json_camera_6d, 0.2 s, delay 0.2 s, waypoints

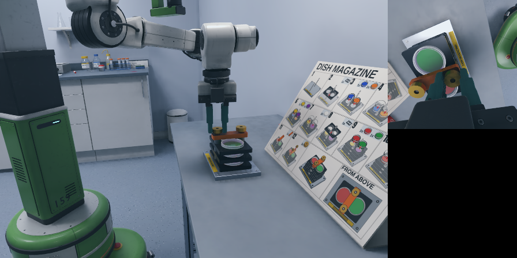R 63 -4 706, 4 95 32, -100 3 5, 27. Base. Camera 333, -4 -95 -31
{"arm": {"position": [0.063, -0.004, 0.706], "rotation": [-0.039, 0.318, -0.947, -0.998, 0.028, 0.050], "gripper": 0.027}, "base": [0.000, 0.000, 0.000]}

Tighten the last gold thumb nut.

{"arm": {"position": [0.063, -0.005, 0.706], "rotation": [-0.820, 0.214, -0.530, -0.570, -0.236, 0.787], "gripper": 0.017}, "base": [0.000, 0.000, 0.000]}
